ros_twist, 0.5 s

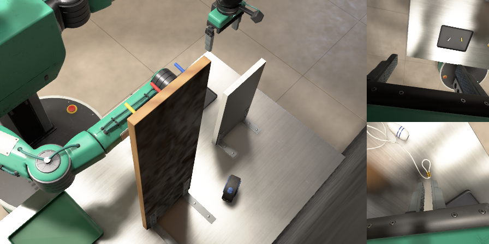R 470 262 48, 0 -1 -100, -84 54 0, 14. L 449 518 232, 0 0 -100, 0 -100 0, 110. Camera 919 -198 1226, -31 37 -88, 72 69 4

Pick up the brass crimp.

right_twist: {linear: {x: -0.014, y: -0.011, z: -0.046}, angular: {x: 0.21, y: -0.14, z: 0.04}}
right_gripper: {position: 0.014}
left_twist: {linear: {x: 0.000, y: -0.001, z: 0.000}, angular: {x: 0.00, y: 0.00, z: 0.00}}
left_gripper: {position: 0.110}
